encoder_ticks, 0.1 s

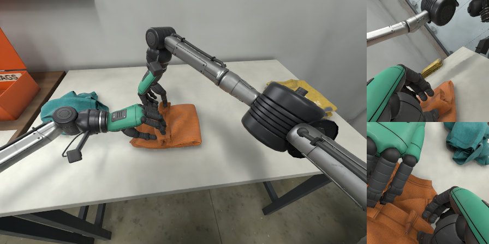R joints 87 -1 -62 49 70 -89 -42, 592 45 49, -3 -37 -93, 5 93 -37, 22, tips 15 29 124, 21 66 125, 4 65 125, -13 64 122, -28 64 110. L joints 45 55 -49 107 131 -43 -76, 465 47 52, 8 -64 -76, -11 75 -65, 22, tips 15 -28 124, 21 -66 125, 4 -65 125, -13 -63 122, -27 -66 109. Torso joints 180. Base. Head -4 36. Camera 176 -6 422, 67 -6 -74, -7 -100 1
3035,2032,1339,2601,2850,1040,1566,22,15,29,124,21,66,125,4,65,125,-13,64,122,-28,64,110,2566,2676,1494,3270,3542,1559,1188,22,15,-28,124,21,-66,125,4,-65,125,-13,-63,122,-27,-66,109,180,0,0,2048,2003,2459

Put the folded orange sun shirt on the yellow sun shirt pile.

3035,2033,1340,2605,2850,1038,1569,22,15,29,124,21,65,125,4,66,125,-13,66,122,-27,68,110,2567,2676,1495,3270,3542,1559,1189,22,15,-28,124,21,-65,125,4,-65,125,-13,-66,122,-27,-67,109,180,0,0,2048,2003,2459
